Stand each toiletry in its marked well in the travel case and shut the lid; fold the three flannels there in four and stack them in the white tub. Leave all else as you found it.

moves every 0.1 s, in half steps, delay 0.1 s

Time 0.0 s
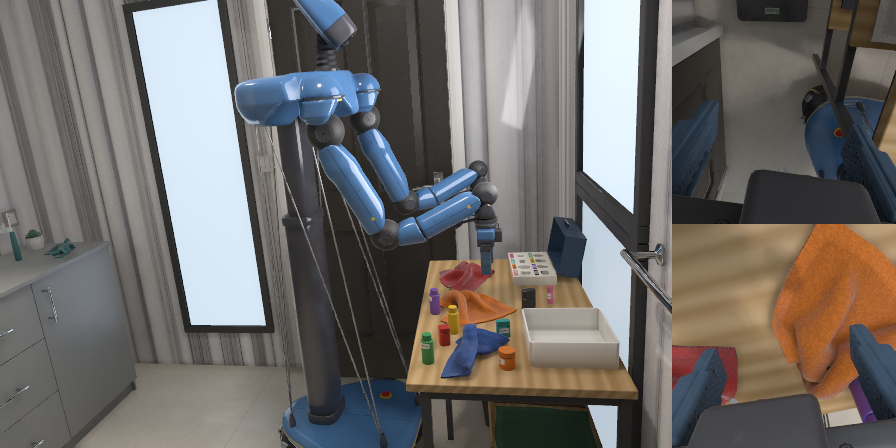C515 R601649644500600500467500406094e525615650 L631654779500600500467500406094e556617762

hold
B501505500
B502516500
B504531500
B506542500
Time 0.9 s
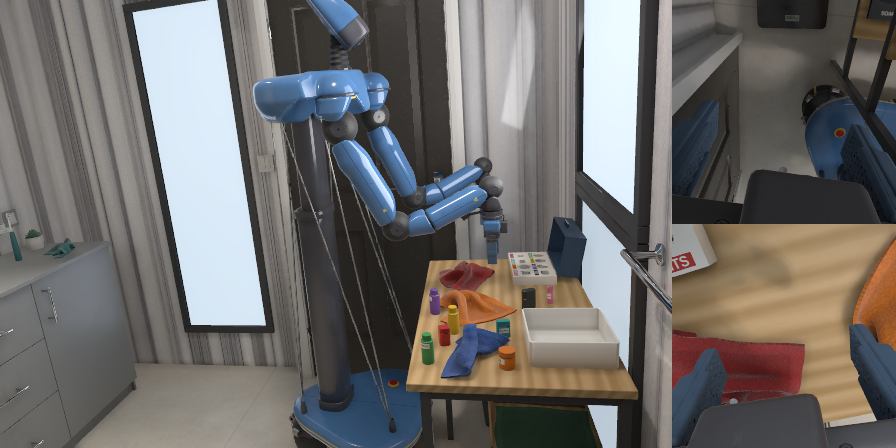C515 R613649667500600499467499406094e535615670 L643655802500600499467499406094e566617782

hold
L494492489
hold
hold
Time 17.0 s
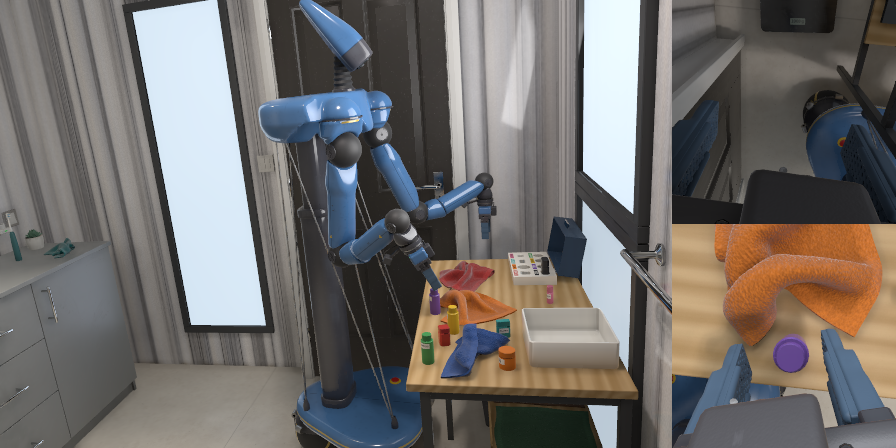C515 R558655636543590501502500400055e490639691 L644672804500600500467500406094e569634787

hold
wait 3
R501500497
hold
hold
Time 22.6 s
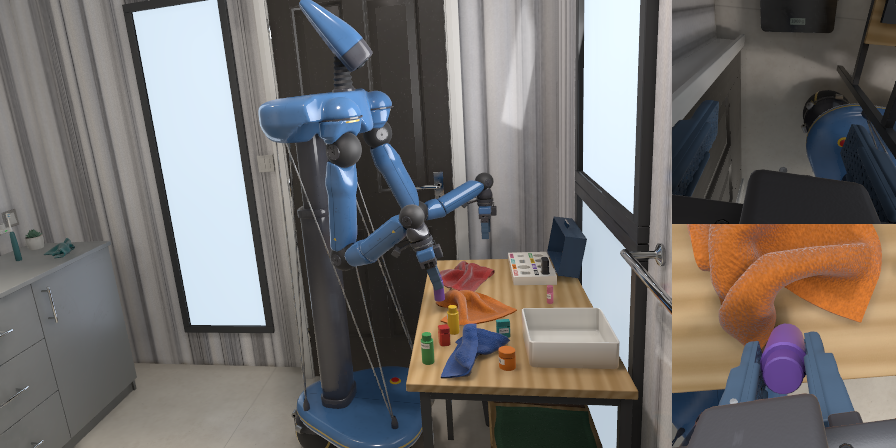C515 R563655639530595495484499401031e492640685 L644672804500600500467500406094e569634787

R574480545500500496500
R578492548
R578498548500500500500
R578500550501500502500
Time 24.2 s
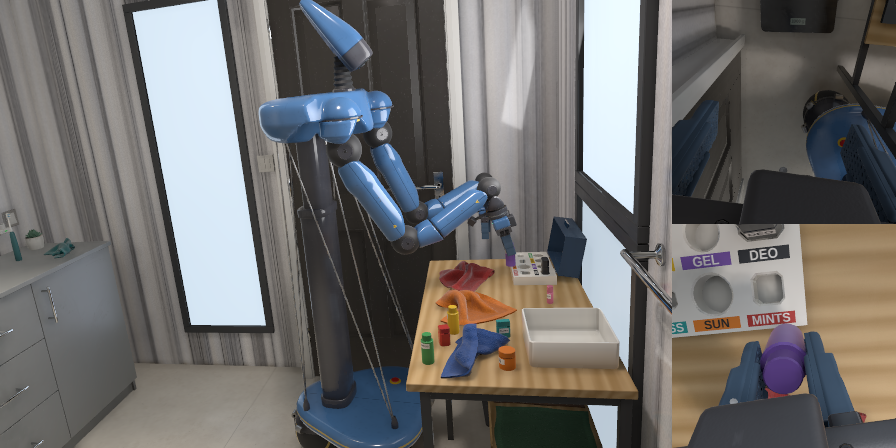C515 R633651682527596495483500401031e545629681 L644672804500600500467500406094e569634787

R574502539501500502500
R573506528
R569510519
R564514510
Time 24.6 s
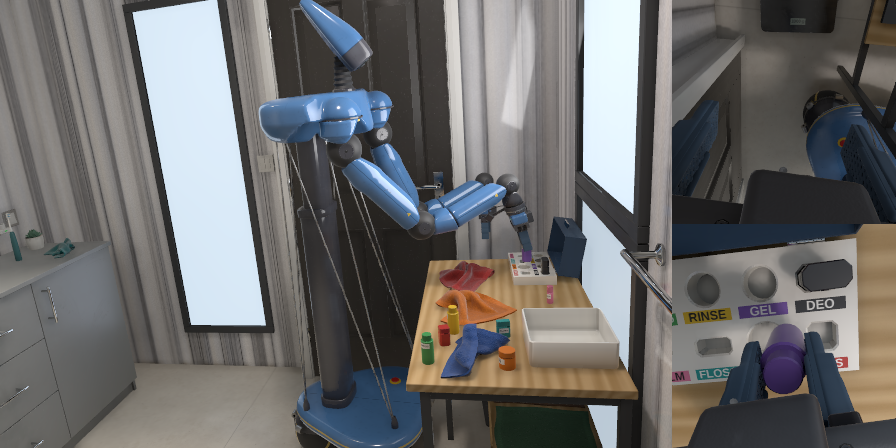C515 R650652690525597496483500401031e559618685 L644672804500600500467500406094e569634787

R555516503
R534516500
R518514497
hold
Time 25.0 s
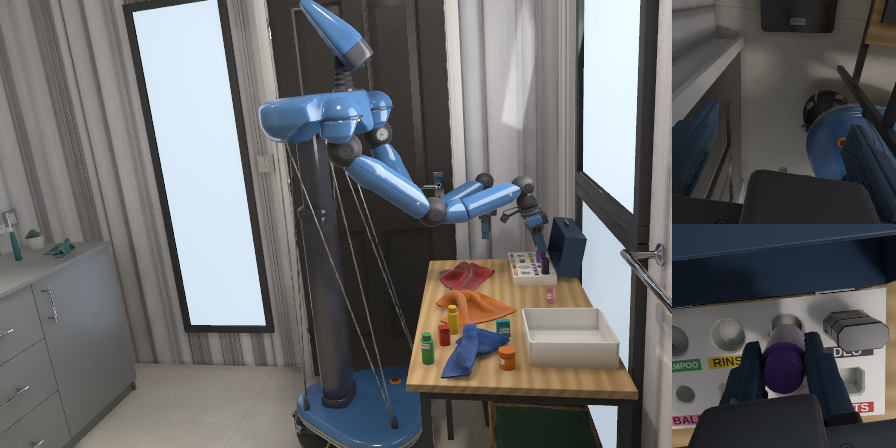C515 R661656692525597496483500401031e568610686 L644672804500600500467500406094e569634787

hold
hold
R499500498
hold
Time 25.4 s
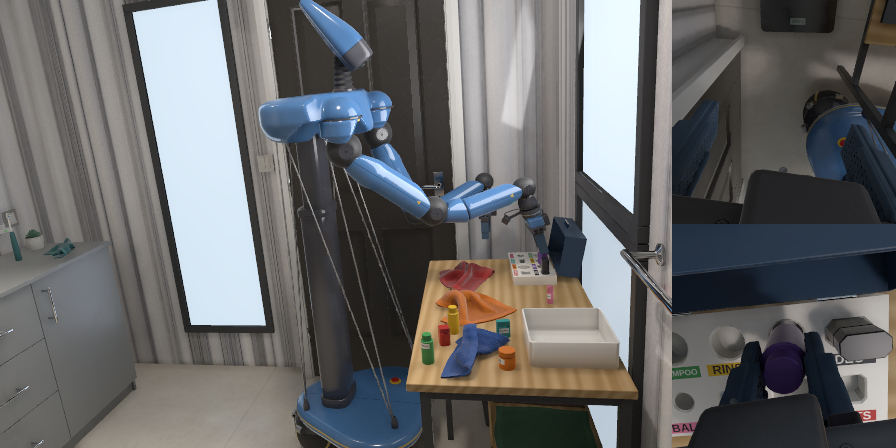C515 R662657692525597496483500401031e569609686 L644672804500600500467500406094e569634787

R500504500
R500510500
R498518501
R497526499
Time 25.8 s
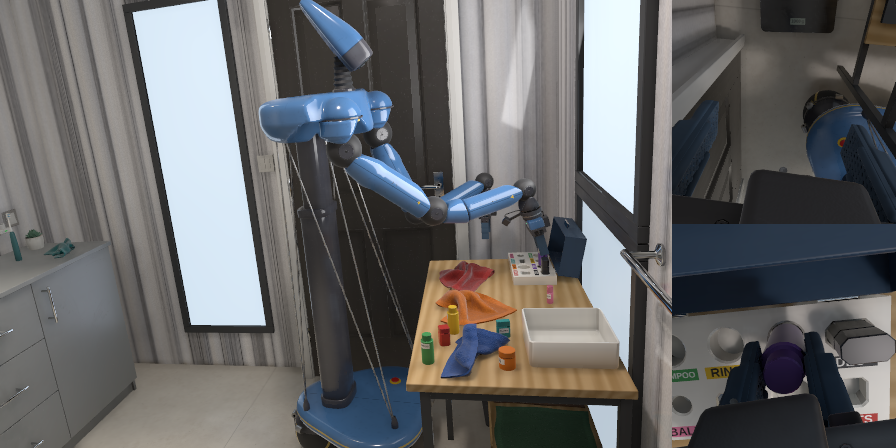C515 R662659692525597496483500401031e568609686 L644672804500600500467500406094e569634787

R497528499
R500526500
R500520500
R500512500
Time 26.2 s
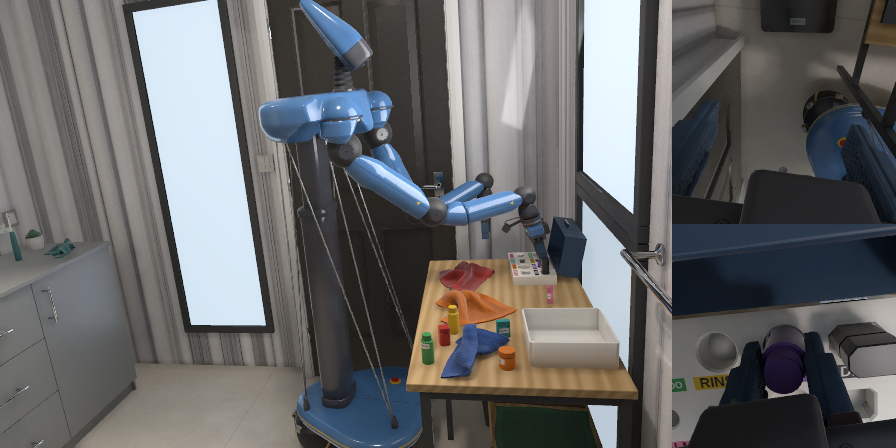C515 R662665692525597496483500401031e568610686 L644672804500600500467500406094e569634787

hold
hold
R498500501500500500511
hold
hold
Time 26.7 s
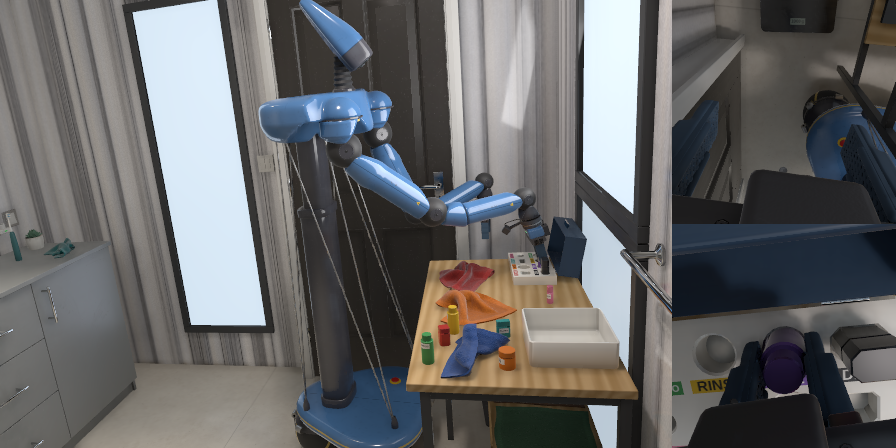C515 R662666692525597496483500401031e568610686 L644672804500600500467500406094e569634787

hold
hold
hold
hold
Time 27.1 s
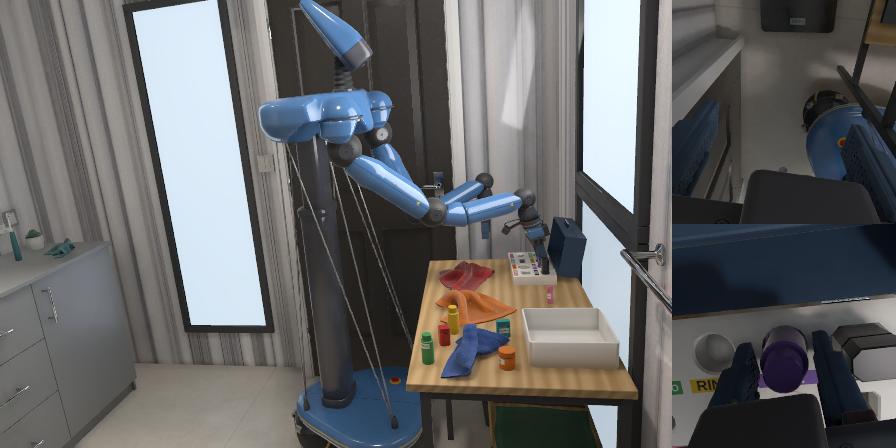C515 R662666692525597496483500401042e568610686 L644672804500600500467500406094e569634787

hold
R500486500
R497470499
R490452497
R481442494
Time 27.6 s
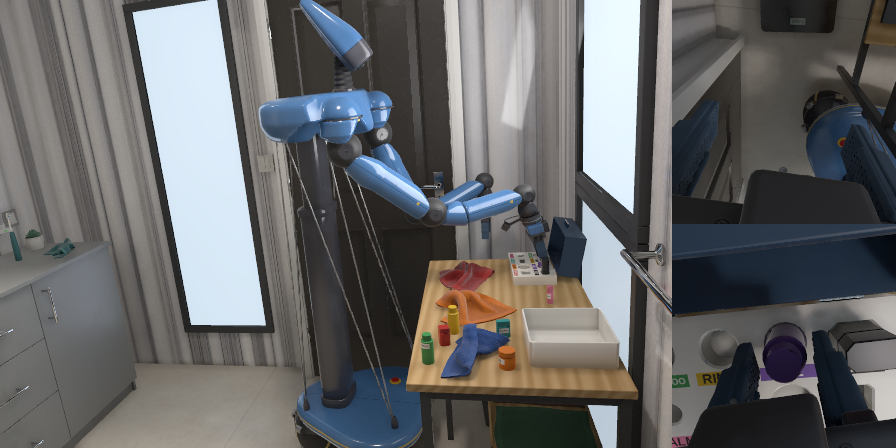C515 R662661692525597496483500401042e568610686 L644672804500600500467500406094e569634787

R460448483
R438464470
R424478458500502500500
R421486448
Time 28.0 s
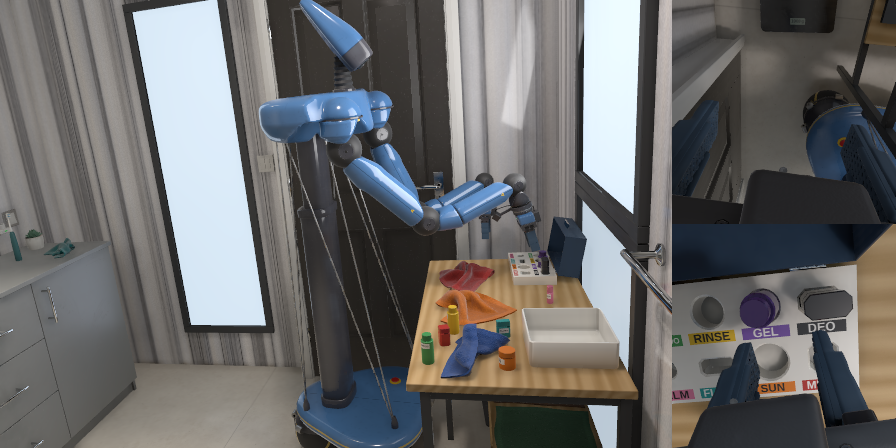C515 R651651687526597496483500401042e562616684 L644672804500600500467500406094e569634787

R426496438500504500500
R430502432499506498503
R431504430497508499500
R431504430498508501500
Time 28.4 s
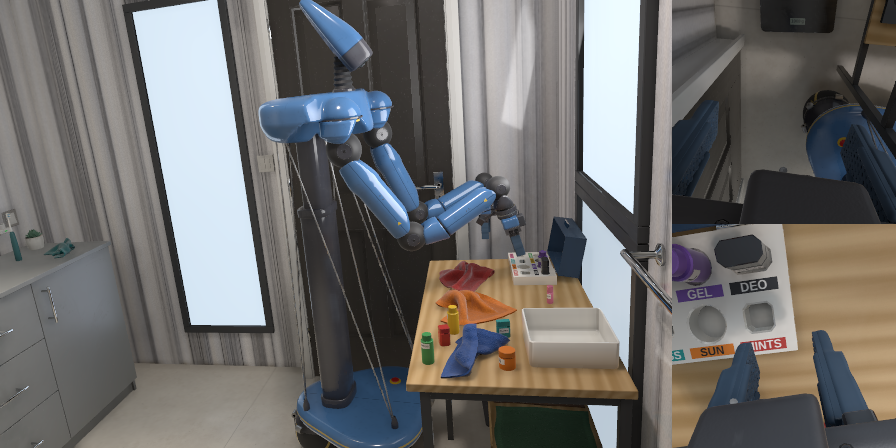C515 R635650673527596495480500402042e548627678 L644672804500600500467500406094e569634787

R433504429500506500500
R432504427499508498504
R430502428497508499500
R431502430497506499500
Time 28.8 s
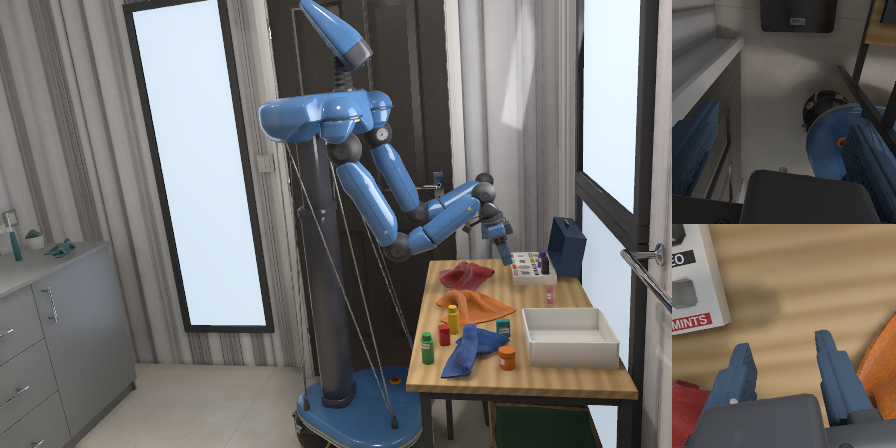C515 R619651657528596493474500403046e536633673 L644672804500600500467500406094e569634787

R434502431499506498500
R434502431499508498500
R433502429499508498500
R431502430499508498503
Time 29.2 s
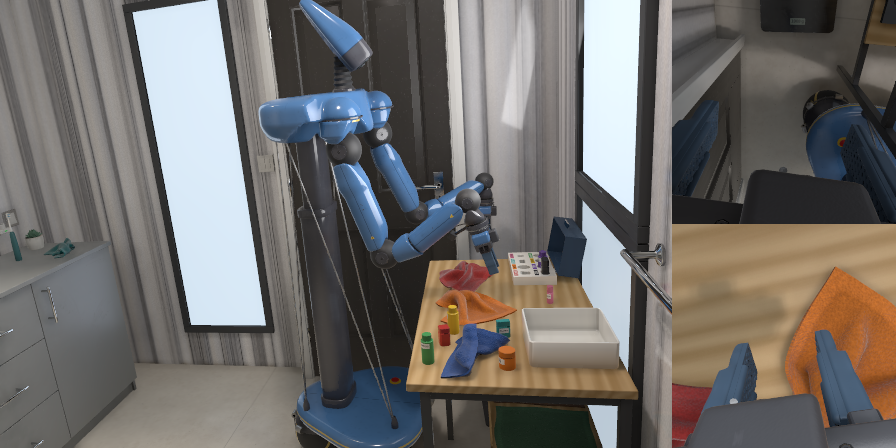C515 R604651642529595491469500405046e524637670 L644672804500600500467500406094e569634787

R431502430497508499500
R433502429497506499500
R433504429499506498500
R434504431499508498500
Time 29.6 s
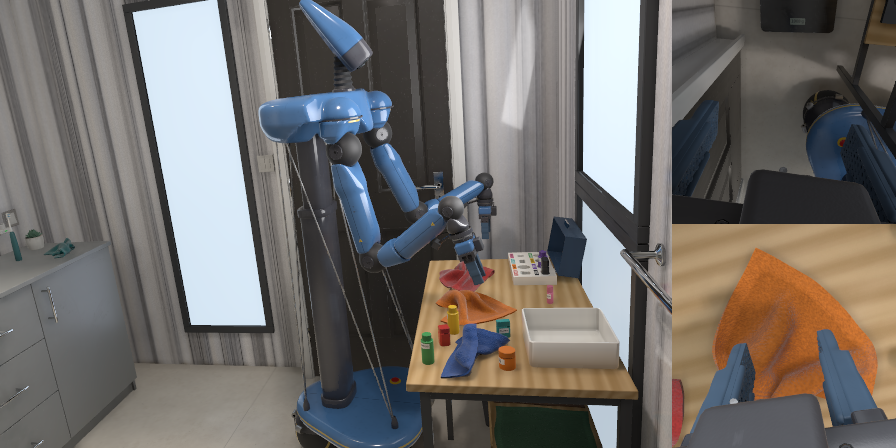C515 R589652626530595489464500407049e515639669 L644672804500600500467500406094e569634787

R433502429497508499500
R433502429498506501500
R434508431500504500500
R438512436500504500500
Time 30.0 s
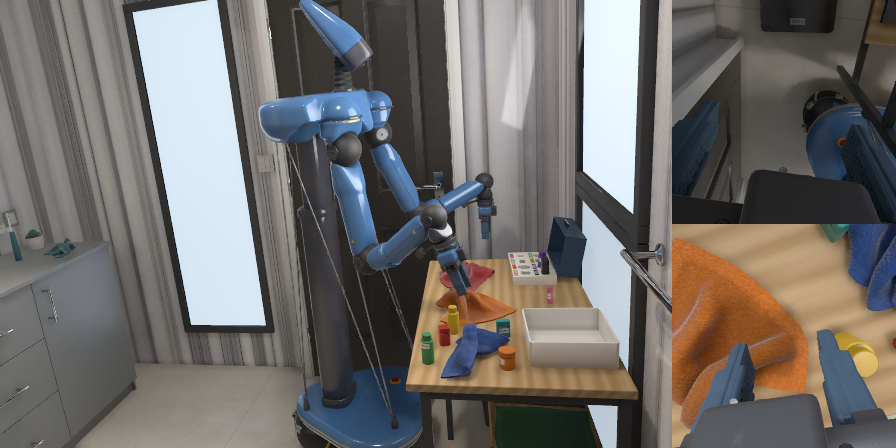C515 R574652610531594487460500408049e510640668 L644672804500600500467500406094e569634787

R451512450
R468508465
R485504482498500501500
hold
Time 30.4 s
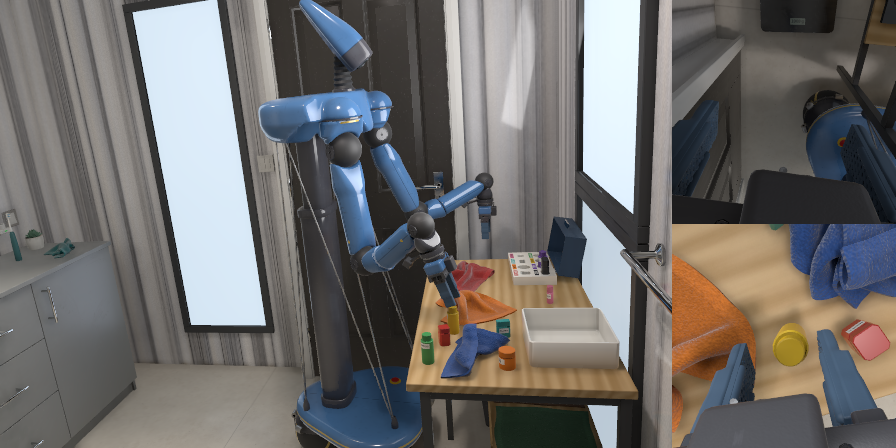C515 R564655600531594486458501409049e508640666 L644672804500600500467500406094e569634787

hold
hold
R500506500
R500514500
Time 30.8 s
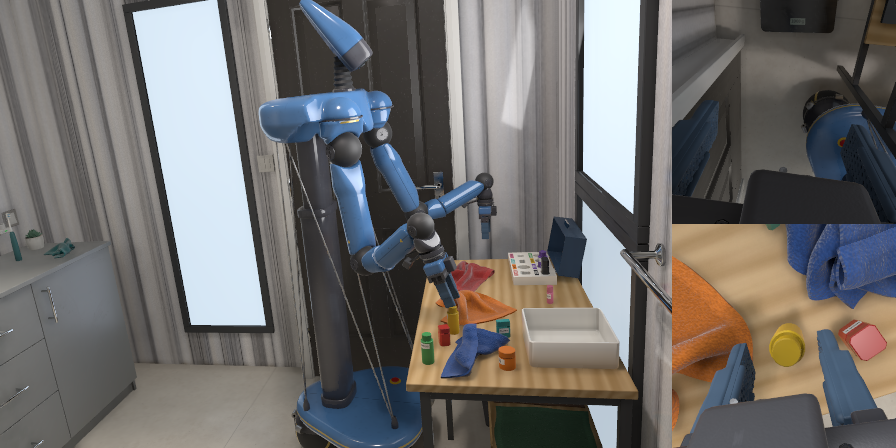C515 R564655600531594486458500409049e508640666 L644672804500600500467500406094e569634787

R498524501
R500532500
R500536500
R500536500
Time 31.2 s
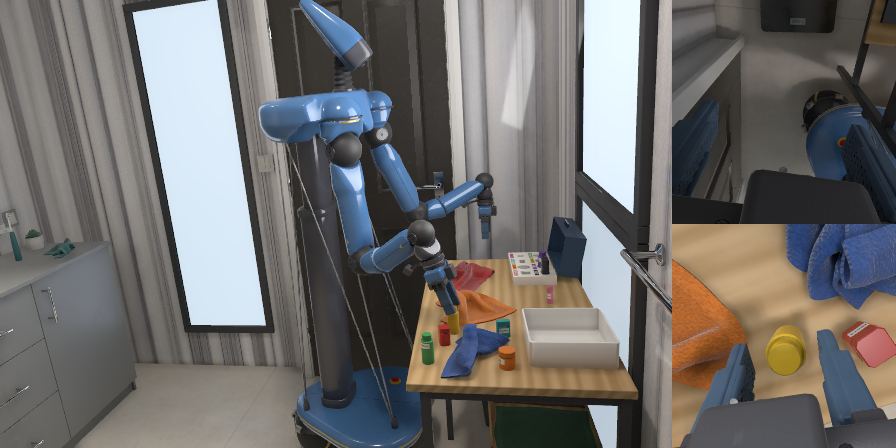C515 R564661600531594486459500409049e507640668 L644672804500600500467500406094e569634787

R500528500
R500518500
hold
hold
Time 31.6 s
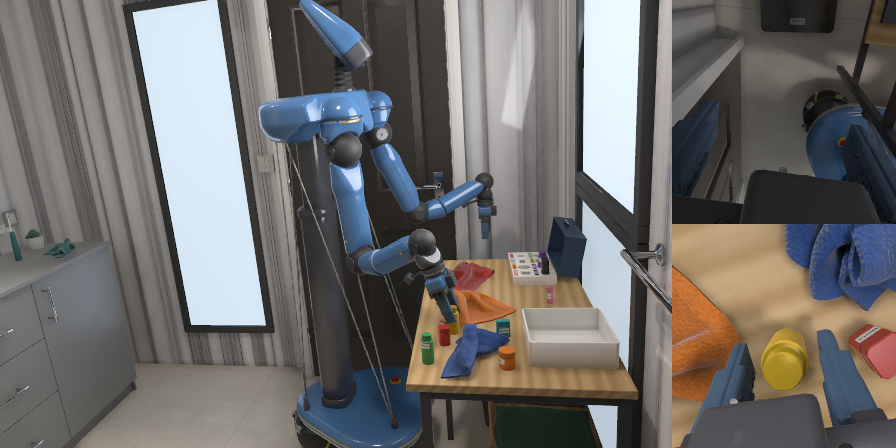C515 R564667600531594486458500409049e505640670 L644672804500600500467500406094e569634787

hold
R498500501500500500497
hold
R500500500
hold
R500500500500500500497
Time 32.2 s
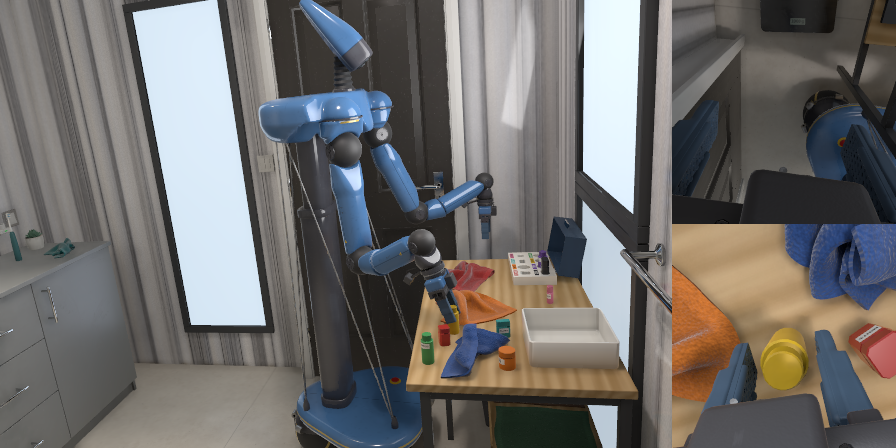C515 R564667600531594486458500409046e505640671 L644672804500600500467500406094e569634787

hold
R500500500500500500497
hold
R500498500500500500497
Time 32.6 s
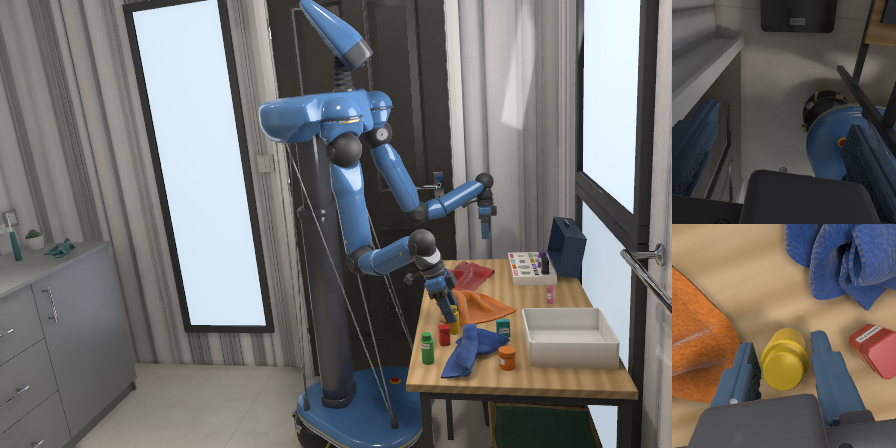C515 R564667600531594486458500409040e505640671 L644672804500600500467500406094e569634787

hold
R500500500500500500497
hold
R500500500500500500497
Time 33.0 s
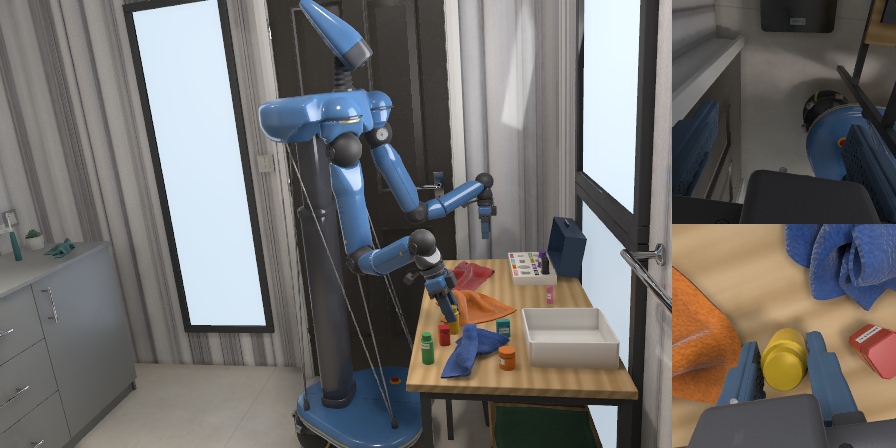C515 R564667600531594486458500409034e505640671 L644672804500600500467500406094e569634787

hold
R500498500500500500497
hold
R500500500500500500497
R498500501
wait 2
